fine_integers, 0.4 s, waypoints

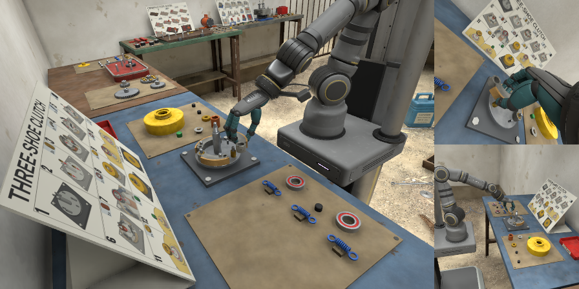R 440 65 87, 19 -3 -98, 96 -18 19, 19, tips 13 24 104, 20 55 106, 5 55 106. Base. Camera 731 495 405, -39 -75 -54, -86 51 -8
43976,6546,8741,23019,19089,1977,1851,1269,2417,10450,1954,5540,10554,509,5516,10555,0,0,0

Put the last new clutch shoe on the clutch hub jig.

42631,1972,7699,24376,17101,1642,393,1371,3701,10104,1899,4992,10422,475,4833,10311,3,-1,0
